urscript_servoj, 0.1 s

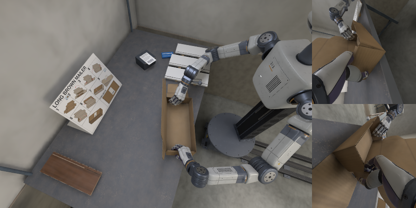R joints 44 30 -49 98 50 -58 -45, 614 -70 46, 54 -8 -84, 14 99 0, 18, tips 15 31 124, 21 63 125, 4 63 125, -12 64 122, -27 66 109. L joints 39 35 -18 68 88 -80 -109, 643 282 30, 50 -21 -84, 20 97 -12, 12, tips 15 -40 124, 21 -67 125, 4 -66 125, -13 -66 121, -28 -66 109. Torso joints 651. Base. Camera 779 490 982, -4 -50 -86, -100 9 0
servoj([0.7598, 0.5211, -0.8481, 1.7176, 0.8707, -1.0139, -0.7879]) # right
rq_move(208) # right
set_thumb([0.015, 0.031, 0.124]) # right
set_index([0.021, 0.063, 0.125]) # right
set_middle([0.004, 0.063, 0.125]) # right
set_ring([-0.012, 0.064, 0.122]) # right
set_little([-0.027, 0.066, 0.109]) # right
servoj([0.6804, 0.6133, -0.3156, 1.1862, 1.5413, -1.3934, -1.9068]) # left
rq_move(224) # left
set_thumb([0.015, -0.040, 0.124]) # left
set_index([0.021, -0.067, 0.125]) # left
set_middle([0.004, -0.066, 0.125]) # left
set_ring([-0.013, -0.066, 0.121]) # left
set_little([-0.028, -0.066, 0.109]) # left
set_torso([0.651])
set_base([0.000, 0.000, 0.0000])

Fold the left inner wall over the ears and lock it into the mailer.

servoj([0.7720, 0.5178, -0.8460, 1.7124, 0.8947, -1.0387, -0.7816]) # right
rq_move(207) # right
set_thumb([0.015, 0.030, 0.125]) # right
set_ring([-0.013, 0.064, 0.122]) # right
servoj([0.6782, 0.6128, -0.3139, 1.1867, 1.5422, -1.3907, -1.9108]) # left
rq_move(255) # left
set_thumb([0.014, -0.044, 0.123]) # left
set_index([0.021, -0.065, 0.125]) # left
set_middle([0.005, -0.064, 0.124]) # left
set_ring([-0.013, -0.065, 0.121]) # left
set_base([0.000, 0.000, -0.0002])
